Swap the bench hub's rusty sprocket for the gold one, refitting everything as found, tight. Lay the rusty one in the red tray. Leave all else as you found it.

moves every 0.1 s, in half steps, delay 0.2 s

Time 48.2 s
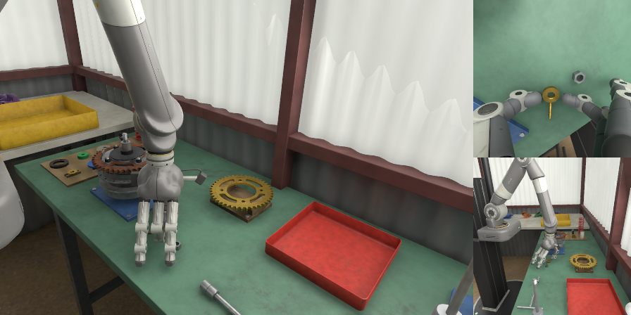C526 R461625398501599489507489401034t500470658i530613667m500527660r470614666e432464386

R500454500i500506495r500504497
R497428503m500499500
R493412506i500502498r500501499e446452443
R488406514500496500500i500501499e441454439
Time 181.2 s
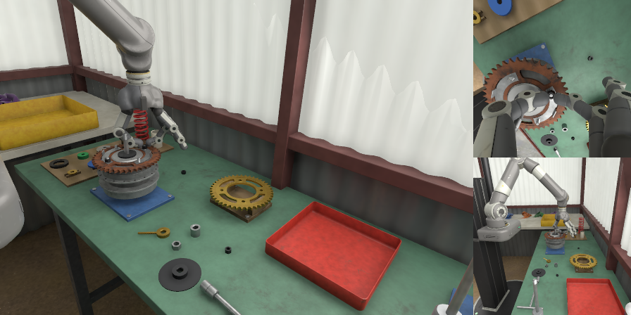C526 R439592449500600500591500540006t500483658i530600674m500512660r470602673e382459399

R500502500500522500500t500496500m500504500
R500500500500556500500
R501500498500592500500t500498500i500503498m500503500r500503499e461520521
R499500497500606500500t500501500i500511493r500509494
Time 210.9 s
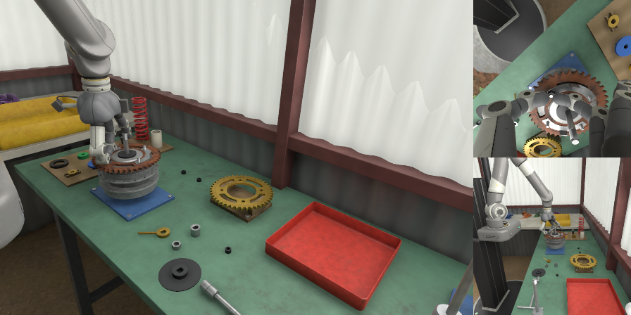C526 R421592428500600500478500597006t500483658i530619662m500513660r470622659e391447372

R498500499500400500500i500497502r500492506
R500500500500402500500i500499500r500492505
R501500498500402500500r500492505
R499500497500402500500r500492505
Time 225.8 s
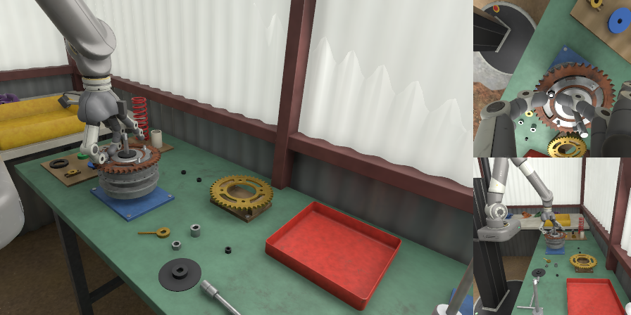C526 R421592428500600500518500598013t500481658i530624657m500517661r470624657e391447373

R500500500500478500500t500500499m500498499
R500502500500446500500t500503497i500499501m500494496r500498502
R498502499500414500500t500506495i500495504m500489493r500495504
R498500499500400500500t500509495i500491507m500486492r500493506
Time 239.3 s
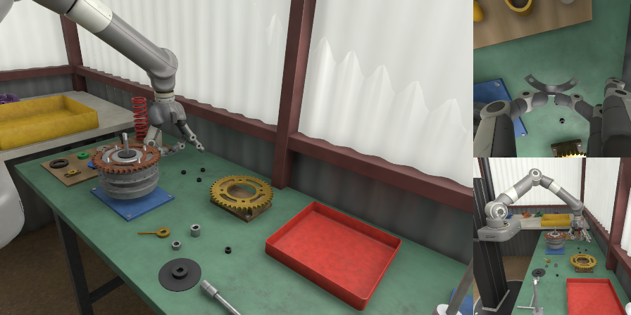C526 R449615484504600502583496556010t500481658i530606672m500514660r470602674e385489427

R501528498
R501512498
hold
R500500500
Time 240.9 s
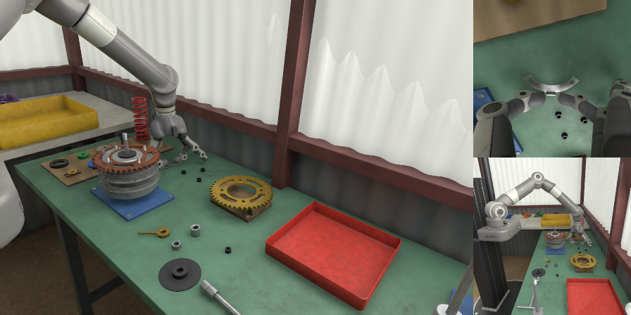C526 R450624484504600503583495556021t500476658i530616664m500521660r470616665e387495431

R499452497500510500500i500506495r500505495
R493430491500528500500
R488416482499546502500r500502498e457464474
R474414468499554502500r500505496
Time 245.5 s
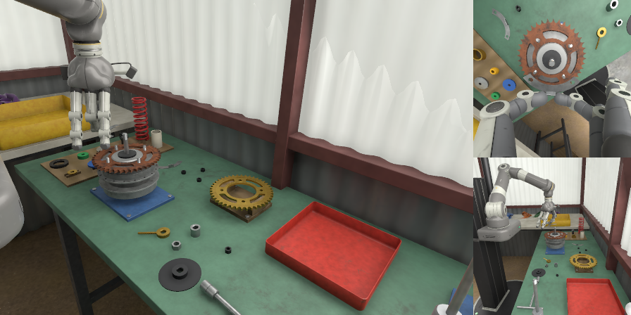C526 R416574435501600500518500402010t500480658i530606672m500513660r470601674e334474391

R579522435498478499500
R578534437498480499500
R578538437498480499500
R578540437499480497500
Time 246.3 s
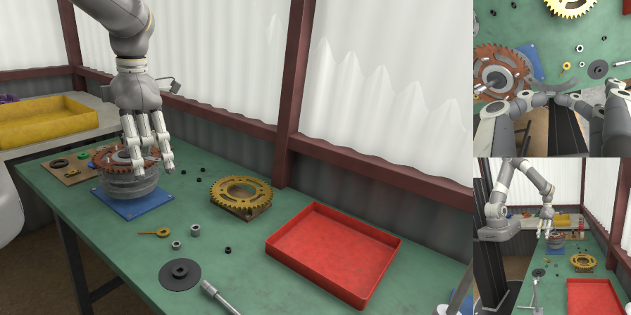C526 R451579407501600498554498416010t500480659i530605672m500513660r470600675e368458392

R574538440499482497500e569542569
R575540438499482497500e577548564
R575538438499482497500e588536543
R574536440499482497500e598520514
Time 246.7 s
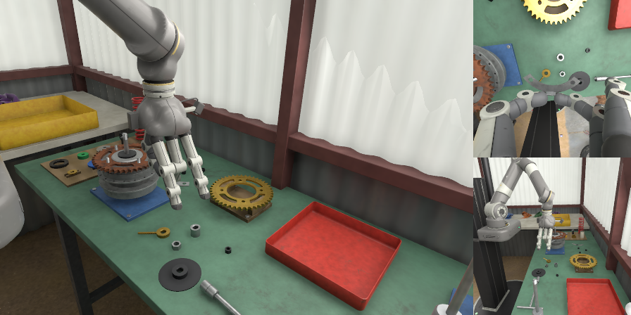C526 R465586396501600498564498423010t500480659i530605672m500513660r470600675e384463404

R575538438499482497500
R577540439499482497500
R577540439499480497500
R574542440499480497500
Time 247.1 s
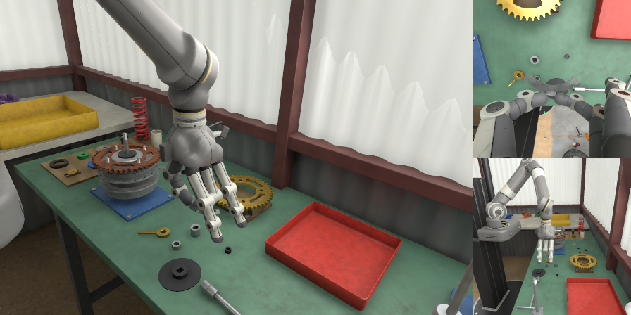C526 R484595380502600498576497435010t500480659i530605672m500513660r470600675e407469409

R565556447499480497500e593536484
R551574460502480496500e587544488
R531578476502482496500e569542489
R513570488499488497500e548534494
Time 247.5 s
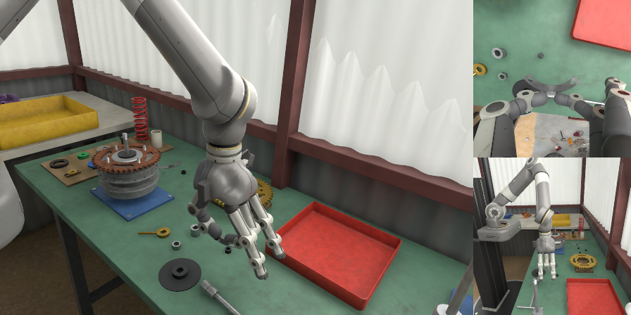C526 R500606367503600497585496448010t500480659i530605672m500513660r470600675e429475405

R503552499499494497500e530526500
R499534502
R499518502
hold
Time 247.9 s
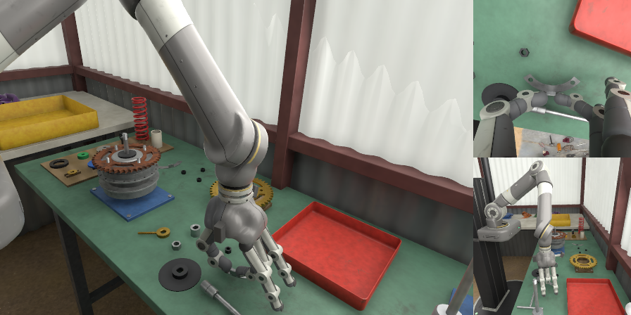C526 R505621364504600498590496456010t500480659i530605672m500513660r470600675e442484403

hold
Rm500489495
Rt500504498m500495498
Rt500499500m500501500
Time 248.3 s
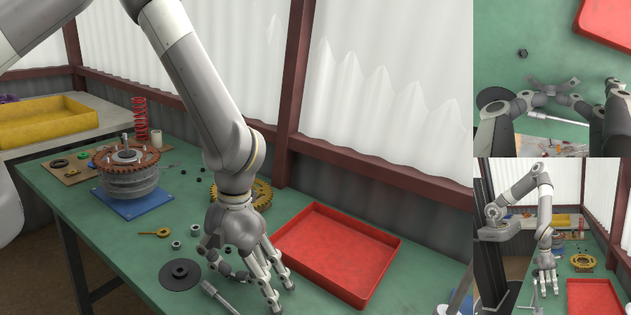C526 R504623364505600498590495456010t500480659i530605672m500513660r470600675e443485404

Rt500498500m500502500
Rt500496500m500503500
Rt500495500i500505497m500507500r500506497
Rt500497500i500510493r500514491
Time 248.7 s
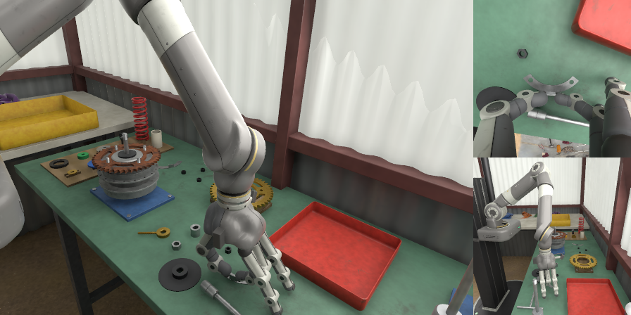C526 R504623364505600498590495456011t500480658i530605672m500514661r470600675e443485404

Ri500513490m500504499
R500496500i500508493m500503499r500511492
R500474500t500491500i500508494m500510500r500512491
R497450501500498500500t500485504m500518507r500511491
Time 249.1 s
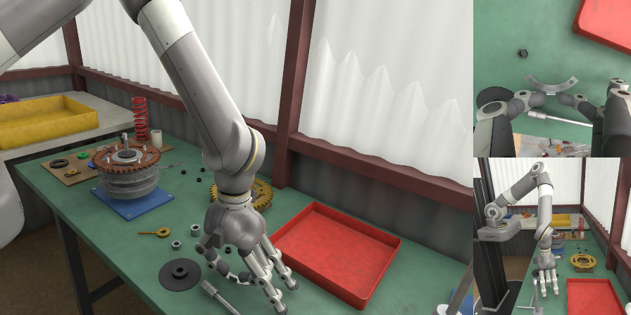C526 R504623364505600498590495456021t500476658i530611668m500520661r470611668e443484404

R487426512500494500500t500481513m500520517
R474416526499490502500t500483516i500505496m500514514
R453424546501490503500i500505495m500509510
R439442559501490503500i500505495e409456506
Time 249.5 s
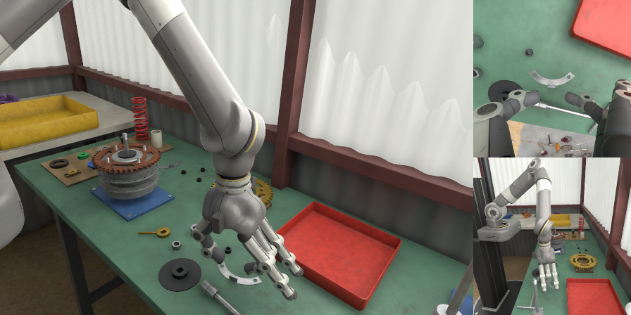C526 R504616364505600498590495457043t500467660i530617663m500533665r470622659e436478402

R431454567499490502500i500505496
R427462572498490504500i500503497
R425464571500490504500t500500499i500505496
R426464569501490503500t500499500
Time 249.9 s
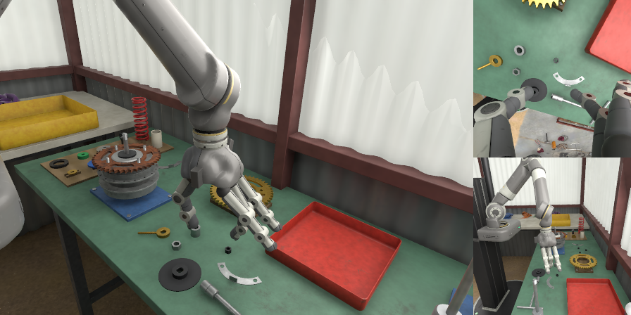C526 R491599377505600499594495465071t500451676i530620661m500546678r470624657e416467402

R428462570501490503500e408478486
R427462572499490502500e411484485
R427464572498490504500e417484477
R428464570500490504500e424486475
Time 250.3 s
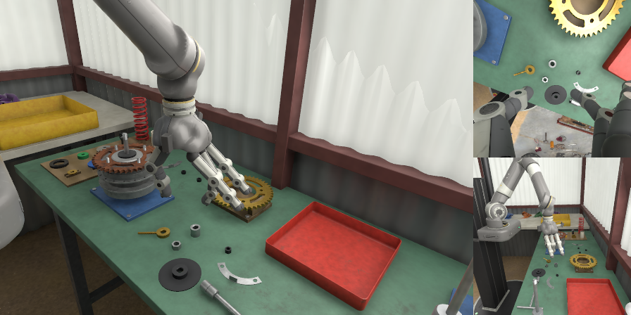C526 R477592390504600500596496471071t500452675i530624657m500546678r470624657e395460399

R428462570501490503500e426490474
R427462572501490503500e429494473
R428464570501490503500
R428464570501490503500
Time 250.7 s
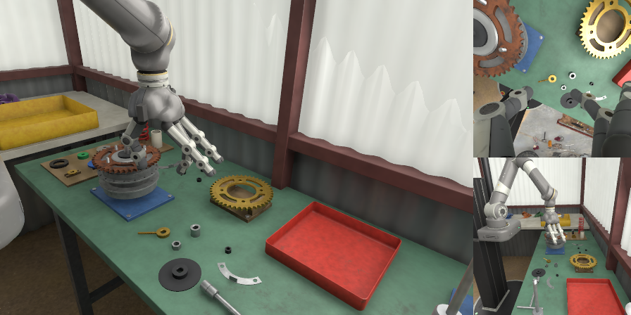C526 R461583406503600500598497479071t500451676i530625657m500546678r470624657e377457394

R428462570500490504500
R428462570498490504500
R430466571499490502500
R433476568501490503500
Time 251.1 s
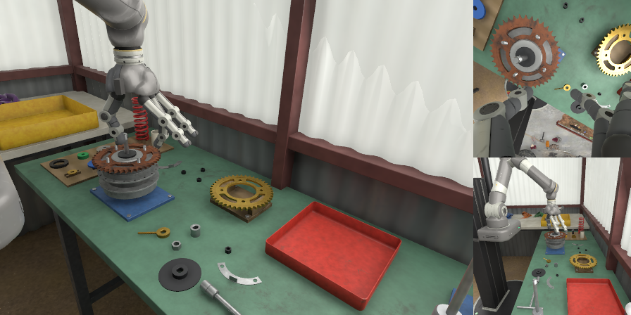C526 R443574424502600500599498487071t500451676i530625657m500546678r470624657e363457387

R452504547501492503500
R474528526501492503500
R489526511
hold
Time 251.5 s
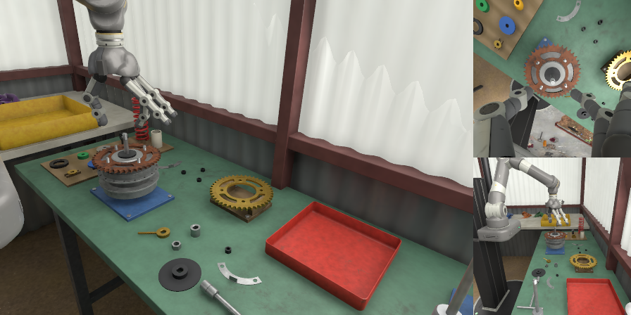C526 R429569437501600500600499494071t500451676i530625657m500546678r470624657e355459386

hold
hold
Rm500501500
Rt500489502i500499501m500512501
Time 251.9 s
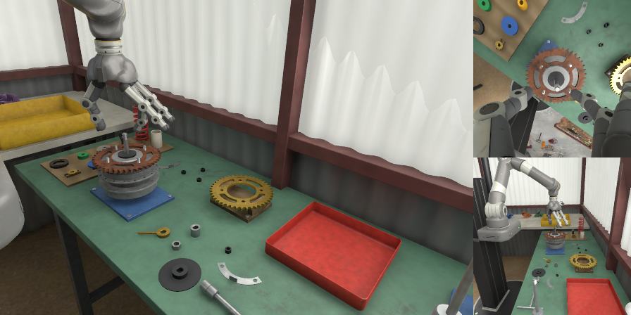C526 R427573438500600500600500496071t500451676i530625657m500546678r470624657e355460387

Rt500464499i500497501m500534498r500498501
Rt500443489i500496502m500556490r500496502
Rt500443481i500496501m500555484r500495502
Rt500460481i500497501m500537484
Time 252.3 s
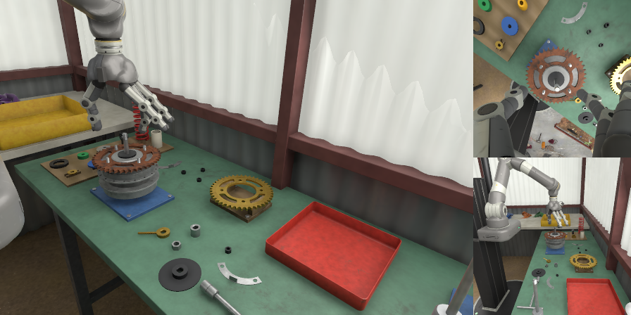C526 R427573439500600500600500496112t500432677i530622659m500568679r470623658e355459387

Rt500477486m500520488
Rt500492494
Rt500496497
Rt500496497
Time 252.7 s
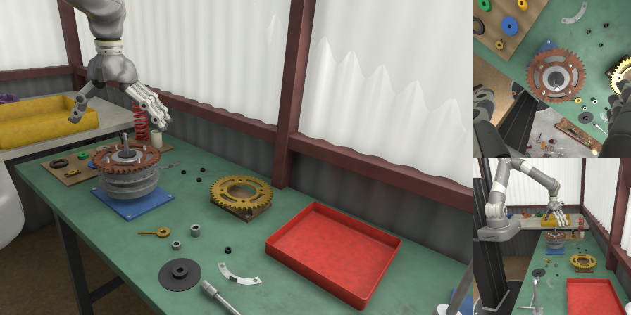C526 R427573439500600500600500496152t500385660i530618660m500614663r470618660e355459387

Rt500496497
R500506500
R500528500499500502500
R500550500500500504500
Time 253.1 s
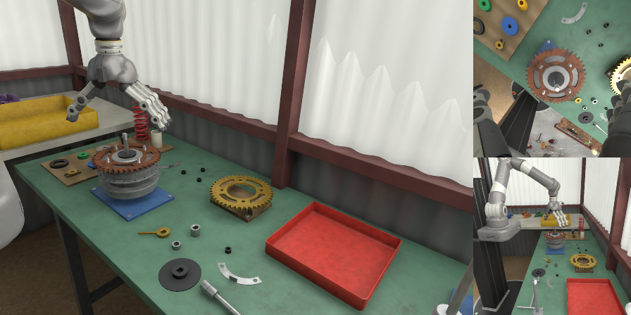C526 R427573439500600500600500496152t500380656i530618660m500617661r470618660e355459387

R502570501500500506500
R501578498500500504500e517526553
R501566498501500503500e510526543
R498548499e507520531
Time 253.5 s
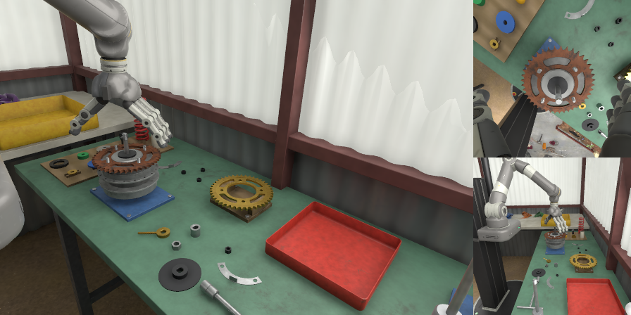C526 R427585439497600499600503497152t500380656i530618660m500617661r470618660e358462394

R500538500502500501500e505516524
R500530500
hold
R501502498
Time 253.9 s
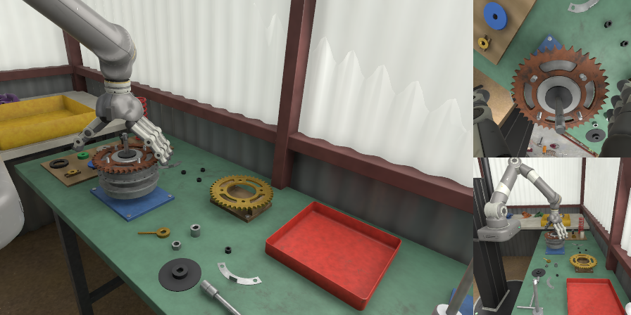C526 R427595439496600500600504497152t500380656i530618660m500617661r470618660e360467402

hold
R500500500
Rt500508507i500493504m500493504r500493504
Rt500514512i500487509m500487509r500487509
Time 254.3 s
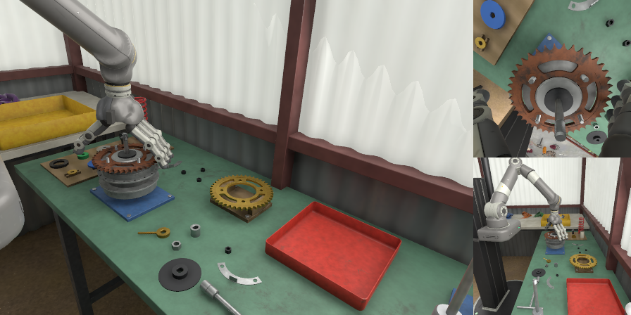C526 R427597439496600500600504497152t500380656i530618660m500617661r470618660e360468403

Rt500514512i500487509m500487509r500487509
Rt500515511i500490507m500490507r500490507
Rt500516510i500487508m500499500r500487508
Rt500510506i500498502r500494504
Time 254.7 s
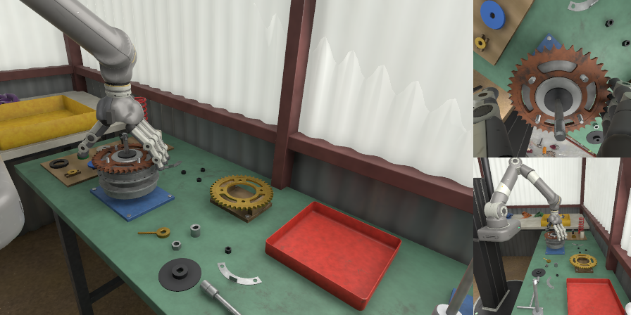C526 R427597439496600500600504497152t500392666i530606669m500608667r470606669e360468403

Rt500507504i500500499r500500499
Rt500505503i500501499r500501499
Rt500503502
Ri500499501m500499501
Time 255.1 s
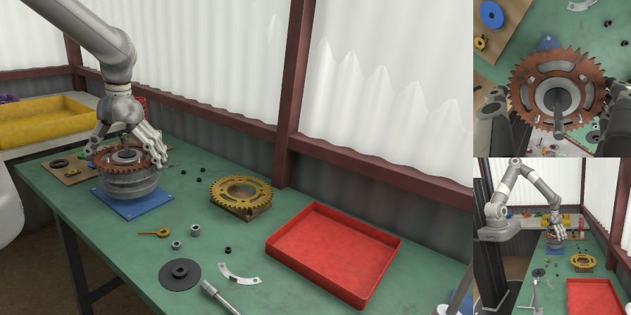C526 R427597439496600500600504497152t500403674i530604670m500608667r470604670e360468403

Rt500510504i500492504m500493504r500493504
Rt500527508i500484507m500485507r500484507
Rt500544509i500475510m500477510r500476510
Rt500545508i500475510m500477510r500475510
Rr500476509
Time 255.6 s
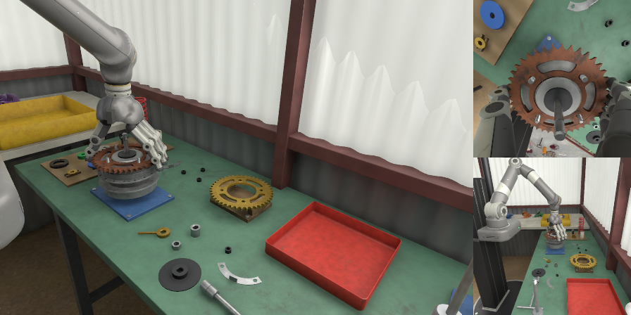C526 R427597439496600500600504497152t500411677i530602670m500606668r470602671e360468403

Rr500475509
Rt500541507
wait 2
R500500500
R500498500
R500494500
R500490500
R500486500
R500484500
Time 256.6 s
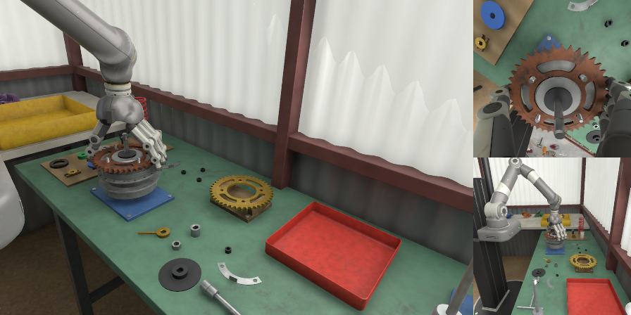C526 R427597439496600500600504497152t500412677i530601671m500604668r470601671e360468403

R500488500
hold
hold
R500492500
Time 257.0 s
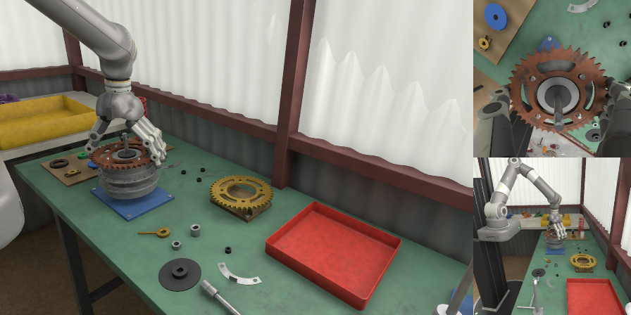C526 R427595439495600500600505497152t500412677i530601671m500604669r470601671e360467402

R500486500
R500480500
R500474500
R500462500
R500448500
